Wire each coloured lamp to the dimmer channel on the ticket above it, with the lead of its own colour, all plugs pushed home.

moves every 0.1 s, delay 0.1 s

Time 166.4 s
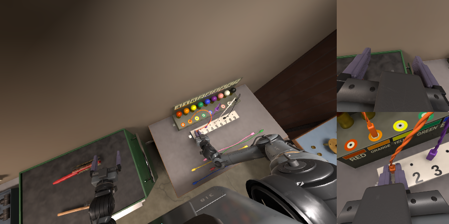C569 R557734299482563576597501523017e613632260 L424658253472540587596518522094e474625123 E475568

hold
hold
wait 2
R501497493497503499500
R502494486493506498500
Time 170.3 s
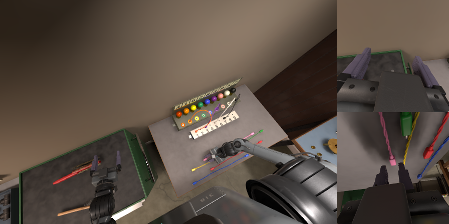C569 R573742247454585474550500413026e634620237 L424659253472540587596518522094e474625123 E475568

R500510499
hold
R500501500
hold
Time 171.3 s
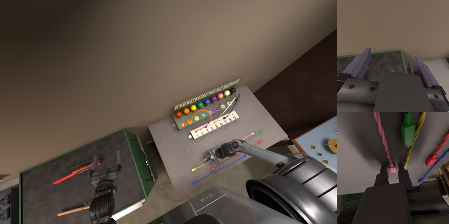C569 R572746247454585474550500413018e631623237 L424659253472540587596518522094e474625123 E475568

hold
hold
hold
R501494501501497497500
R502486502502494494500
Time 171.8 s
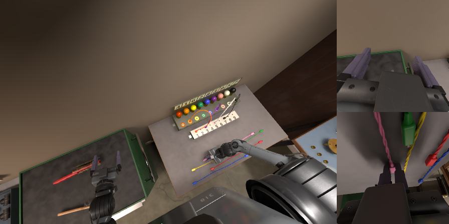C569 R572745247456586473552500414013e632622237 L424659253472540587596518522094e474625123 E475568

R506479505505491492500
R510475509507489490500e517478513
R514474513508488490500
R517475516508487490500
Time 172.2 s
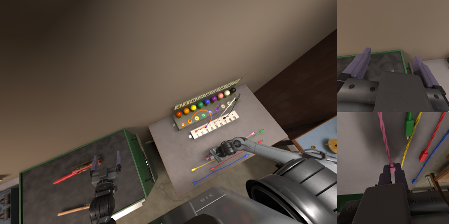C569 R576736250470592476563500422013e637615241 L424659253472540587596518522094e474625123 E475568

R519477517508487490500
R520479520509488491500
R521480522510488492500
R522481523510488492500
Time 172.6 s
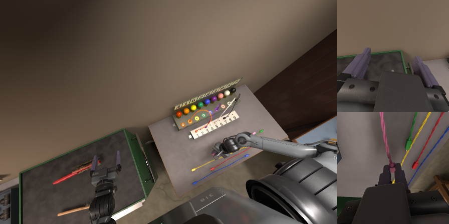C569 R584726258488598485577500436013e642605247 L424658253472540587596518522094e474625123 E475568

R523482525511488492500
R523483527511488493500
R524483527511488493500
R524484529512487494500
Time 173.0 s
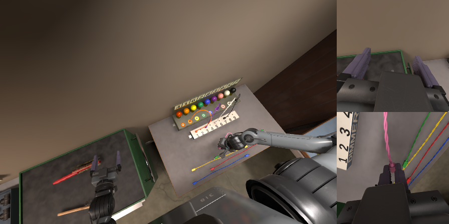C569 R595717270501600501587500451013e646594254 L424658253472540587596518522094e474625123 E475568

R524485530512487495500
R524486532512488495500
R524487533513488495500
R524488534513488496500
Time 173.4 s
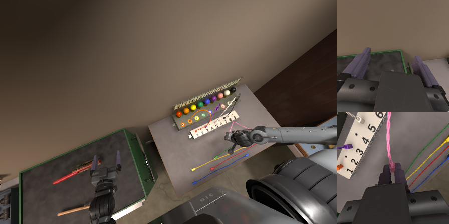C569 R605711284507598520595499469013e647581263 L424658253473540587596518522094e474625123 E475568

R523489536513488497500
R522490538513488498500
R521491539513488498500
R519493540514487499500
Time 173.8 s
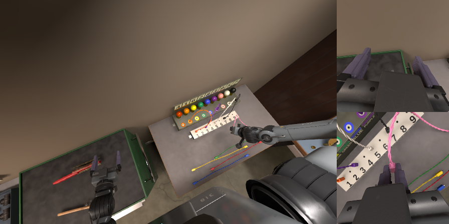C569 R617706302505591542599499490013e645571270 L424658253472540587596518522094e474625123 E475568

R516496541514487500500
R514499542514488500500
R510503544514488500500
R506507544513488501500
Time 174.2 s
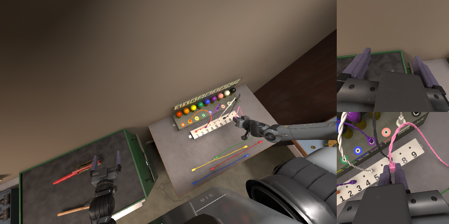C569 R622705319496581558600500507013e646575267 L424658253472540587596518522094e474625123 E475568

R501511543513488502500
R497515542513488503500
R493521538512489503500
R490523534511489503500
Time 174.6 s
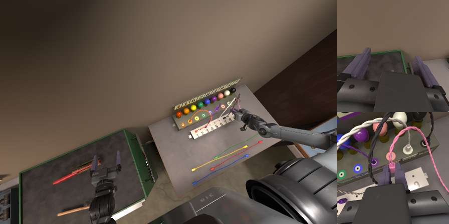C569 R623711338481568571597500526013e646593256 L424658253472540587596518522094e474625123 E475568

R489522528510490504500
R491520521508492504500
R494516514506494502500
R496510509504496501500
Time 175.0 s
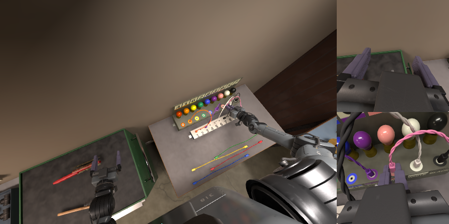C569 R618720350467555576592500540013e634615255 L424658253472540587596518522094e474625123 E475568

R498505504
hold
hold
hold
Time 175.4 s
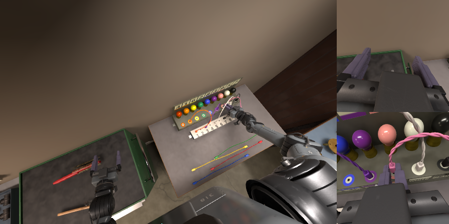C569 R618722351465553577591499542013e629620256 L424659253472540587596518522094e474625123 E475568

hold
R499502500500500501500
R498503500
R498504500
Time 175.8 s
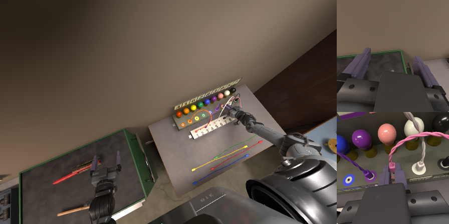C569 R617722351464553577591500542013e628620256 L424659253472540587596518522094e474625123 E475568

R500505500
R500506499
R499507498499500500500
R499510496498500499500
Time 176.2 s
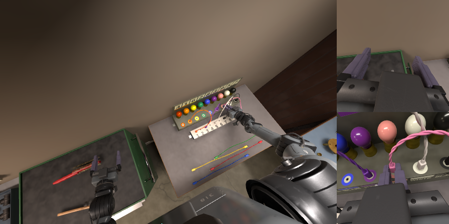C569 R617724351464553577591500542013e626622257 L424658253472540587596518522094e474625123 E475568

R499514494496500498500
R499516492
R499516491495500498500
R499515490
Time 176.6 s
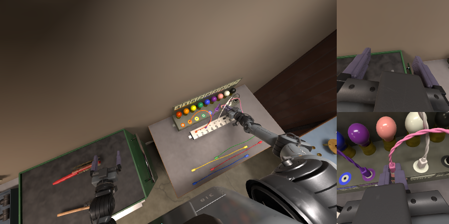C569 R617726351465553577591500542013e624624257 L424659253472540587596518522094e474625122 E475568

R499514491
R499508494497501499500
R499503498499501500500
R499501499500500500500
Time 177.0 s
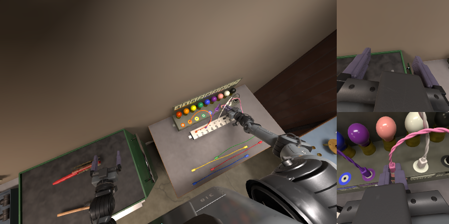C569 R617726351465553577591500541013e624624257 L424659253472540587596518522094e474625122 E475568

hold
hold
R500501499499500500513
hold
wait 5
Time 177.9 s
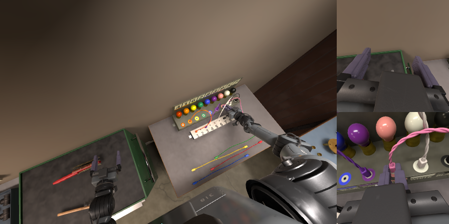C569 R617726351465553577591500541013e624624257 L424658253472540587596518522094e474625123 E475568

hold
hold
hold
hold
hold
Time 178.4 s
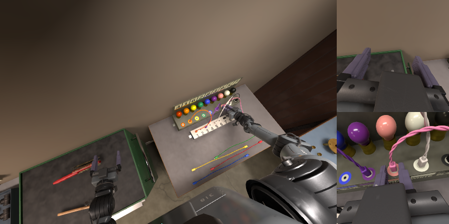C569 R617726351465554577591500542026e624624257 L424658253472540587596518522094e474625123 E475568

hold
R504497491499500500500
R509493480498500500500
R516490468496500498500
R519488461494500497500e533465488
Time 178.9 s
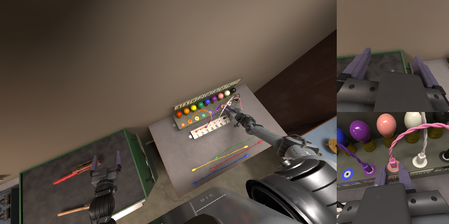C569 R619725347465555576591500541026e629621254 L424658253472540587596518522094e474625123 E475568

R522486459492499497500e531460492
R524486460491499497500e526460495
R527485462491500496500e522459501
R531484465490500496500
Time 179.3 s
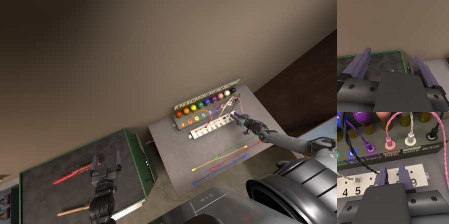C569 R629719329468565569591501542026e642604250 L424659253473540587596518522094e474625123 E475568

R536482472489499495500
R540482479488499494500
R542483488487500494500
R544484496486500494500
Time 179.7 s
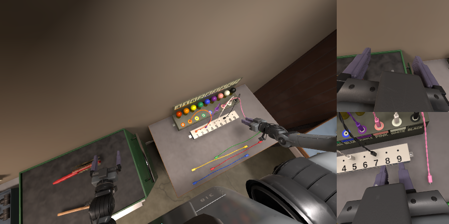C569 R645711315474578556591500542026e648585256 L424659253473540587596518522094e474625123 E475568

R546487504485500494500
R545492509485500493500
R537501512486500493500
R529509512487500493500
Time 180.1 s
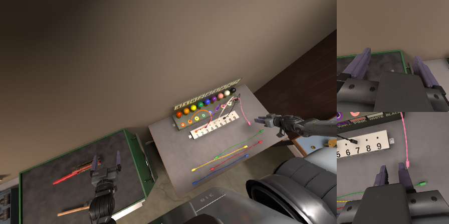C569 R665705316482591537591501542026e647575266 L424659253473540587596518522094e474625123 E475568

R520514508488500494500
R510517504490500496500
R501516501493500498500
hold
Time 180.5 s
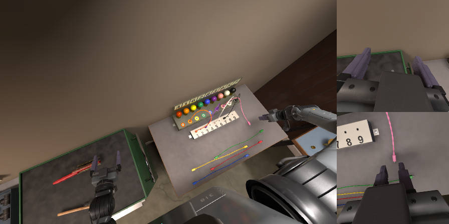C569 R675710320490597521591500542026e644587265 L424659253472540587596518522094e474625123 E475568

R499502500
hold
hold
hold
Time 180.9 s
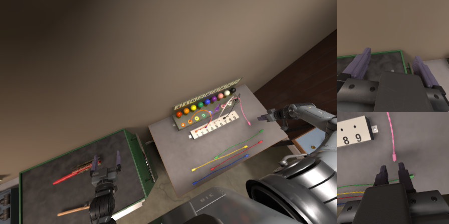C569 R674713320491598518591501542026e643591266 L424659253472540587596518522094e474625123 E475568

R500501500
R500504500e500503501 L500504500e500504500
R500511500e500509501 L500511500e500511500
R500518501e500517500 L500517500e500518500
R500523500e499524500 L500522500e500521500
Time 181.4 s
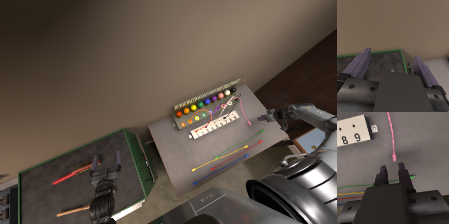C569 R674714320491598518591501542026e643591266 L424660253472540587596518522094e474626123 E475568

R500526500e497527500 L500526500e500521501
R500524500e498526500 L500525500e501521501
R500520501e500521500 L500521500e500521500
R501520500e500519500 L500520500e500521500
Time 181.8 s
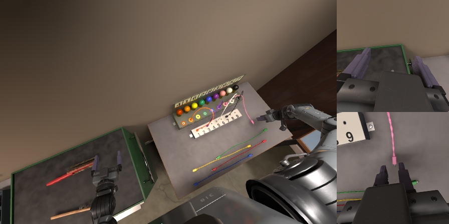C568 R674716320490598518591501542026e642594266 L424662253472540587596518522094e474627123 E475568

R500521500e500520500 L500520500e500520500
R499520500e500520500 L500519500e500520500
R500520500e500520500 L500520500e500520500
R501519500e501519500 L500520500e500520500
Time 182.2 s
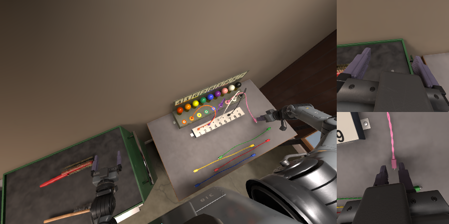C569 R675718320491598518591501541026e643598267 L424664255473540588596518521094e474630125 E475568

R500515500e503513499 L500515500e500520499
R500507500e504505499 L500507500e499513499
R500501501
hold
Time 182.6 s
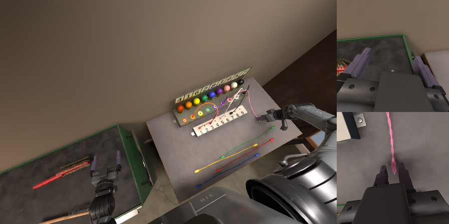C568 R670714323491598518591501541026e638591269 L419660258473540588596518521094e468626127 E475568

hold
hold
R500502500
R501508500500500499500
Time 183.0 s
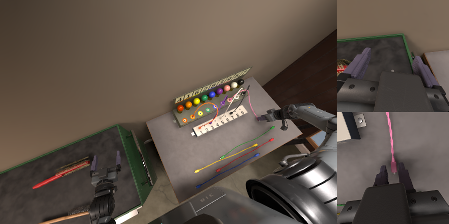C568 R670713323491598518591501541026e638591269 L419659258473540588596518521094e467626127 E475568

R501515499501499499500
R500515499
R500512499
R500506501
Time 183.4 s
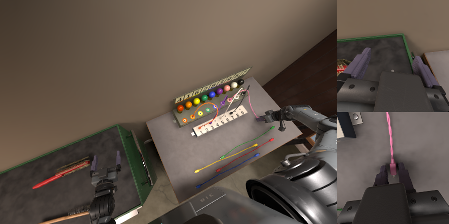C568 R670718322491598519591500541026e635597269 L419659258473540588596518521094e468626127 E475568

hold
hold
hold
R498501498498497499492
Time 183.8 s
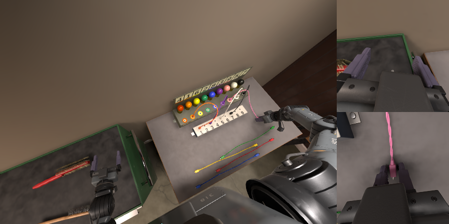C568 R670720323492598519591500541026e634599270 L419659258473540588596518521094e467626127 E475568

R496501495496494498500
R494501494493491496500
R494501493491490494500
R493501493489490493500
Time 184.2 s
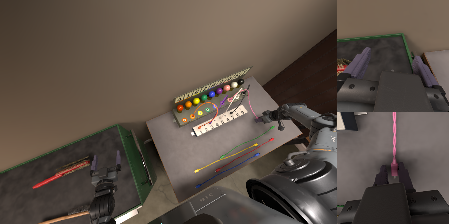C568 R668720320494599511586499551021e634598272 L419659258473540588596518521094e467626127 E475568

R494501492488490492500
R494500494488490491500
R494499494488491491500
R494498494488492490500
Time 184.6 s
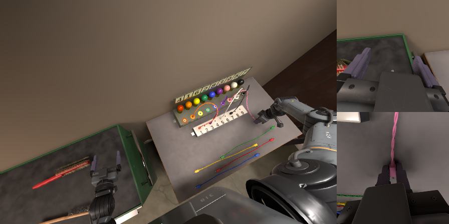C568 R665720318507600493577499564018e630598277 L419659258473540588596518521094e467626127 E475568

R494498495489492489500
R494498496489492489500
R494499495489493489500
R494499496490494489500
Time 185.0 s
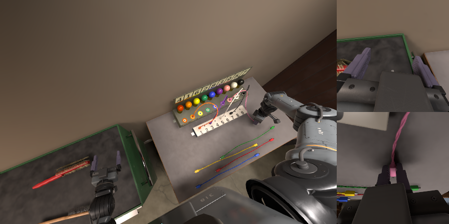C568 R663719315525594478569499573018e626601282 L419659258473540588596518521094e467626127 E475568

R495499496490494490500
R497499497492495491500
R497499498495496493500
R499499498497498496500
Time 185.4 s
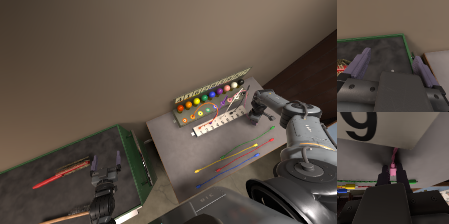C568 R661719314540586469562500578018e619605287 L419659258473540588596518521094e468626127 E475568

hold
hold
hold
R499500501500500499505
R498500502499501499500
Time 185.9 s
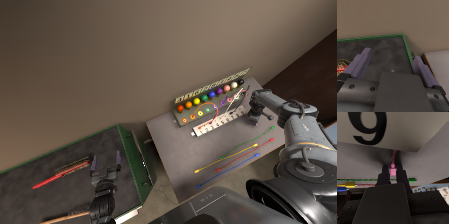C568 R661719314542585468561500579018e617606288 L419659258473540588596518521094e467626127 E475568

R498500503498502498500
R497500503498503498500
hold
hold
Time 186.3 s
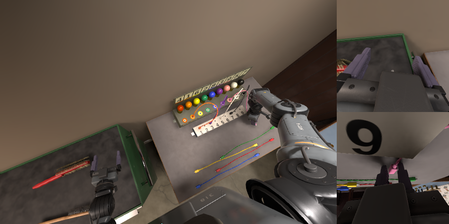C568 R660719315543583464564500577023e611609291 L419659258473540588596518521094e467626127 E475568

hold
hold
hold
hold
hold
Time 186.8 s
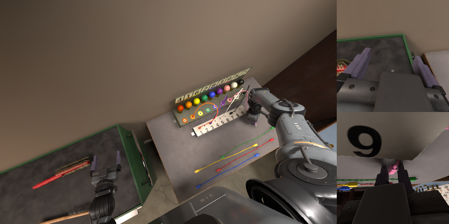C568 R660719315543583464564500577023e611610291 L419659258473540588596518521094e467626127 E475568

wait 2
R501501499502504502477
R501501498504508504500
R501501498503506503500
hold
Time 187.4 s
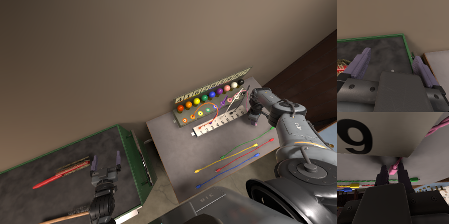C568 R660719314539585464568500573023e612609291 L419659258473540588596518521094e467626127 E475568

hold
hold
L500500500
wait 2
R500501500500500501512
hold
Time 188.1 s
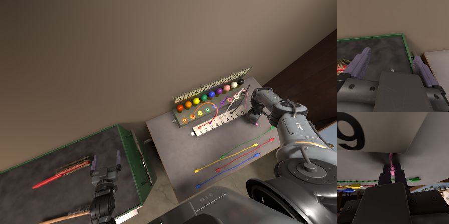C568 R660719314537585464570500572013e612609290 L419659258473540588596518521094e467626127 E475568

R500501499
R500501498500500500500
R502500497
R504500495499500499500
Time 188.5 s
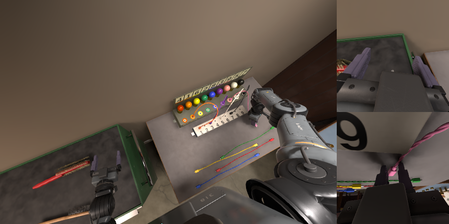C568 R660719314537586464570500572025e612609290 L419659258473540588596518521094e468626127 E475568

R504500494
R502500496
R502500497
hold
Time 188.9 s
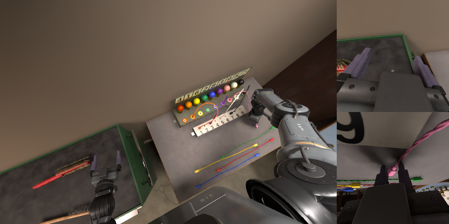C568 R661719312538585463570500572025e613609289 L419659258473540588596518521094e468626127 E475568

hold
hold
hold
R500500499501503501509
R500501498503507502500
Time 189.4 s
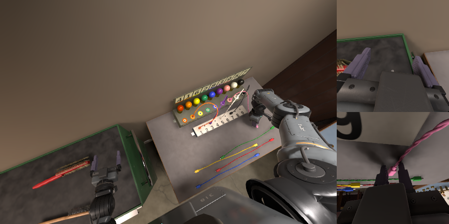C568 R661719312538585463570500572025e614609289 L419659258473540588596518521094e468626127 E475568

R501501496504510503500
R501501494505512504500
R501501494506513505500
R501501494506513504500
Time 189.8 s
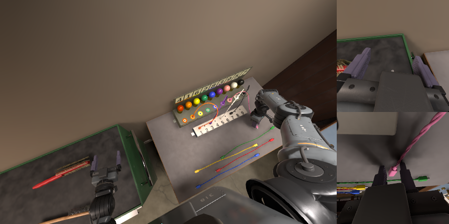C568 R661719310528589464579500561034e616608288 L419659258473540588596518521094e467626127 E475568

R501501495504511503500
R500501497503507502500
R499501499502503501500
hold
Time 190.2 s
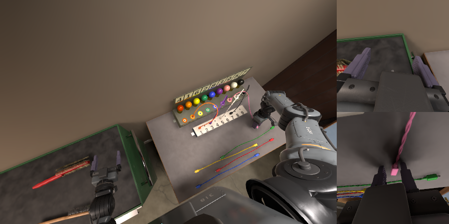C568 R662719308518592466588500547034e619607285 L419659258473540588596518521094e467626127 E475568

hold
R499500500500500500466
hold
hold
hold
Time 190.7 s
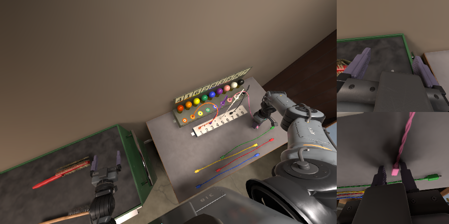C568 R662719308518593467588500547034e620607284 L419659258473540588596518521094e467626127 E475568

hold
hold
hold
hold
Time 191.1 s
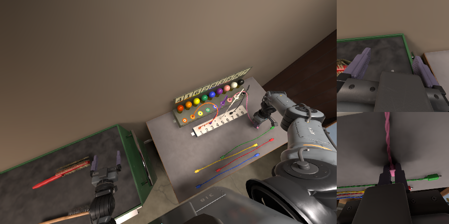C568 R662719308518593467588500547013e620607284 L419659258473540588596518521094e468626127 E475568

hold
R501497499503501502500
R501493499507501504500
R502488500512500506500
R500484502515500508500
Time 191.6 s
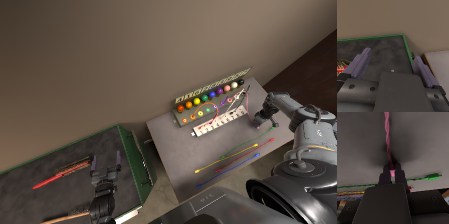C568 R662718308515595471589500546013e627602280 L419659258473540588596518521094e468626127 E475568

R496483503516501509500
R493484504516501509500
R491484504516500509500
R490485505516500510500
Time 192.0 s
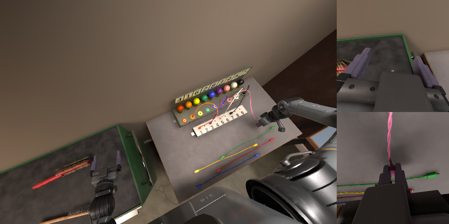C568 R661711309504600494589499545013e639580272 L419659258474540588596518521094e467626127 E475568

R489486506516501510500
R489487507517501509500
R488488508517500508500
R488490509516501508500
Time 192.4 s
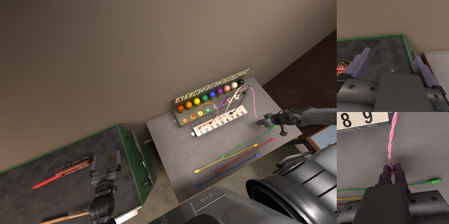C568 R656705312490598518590500545013e639567275 L419659258473540588596518521094e467626127 E475568

R487492512516501509500
R486494513517501509500
R485495514517501508500
R484496515516500508500
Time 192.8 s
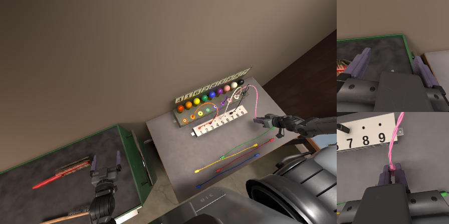C568 R650701317479588542590501544013e640569273 L419659258473540588596518521094e467626127 E475568

R485498518517500508500
R485499519517501508500
R485501520516501507500
R485502522516501507500
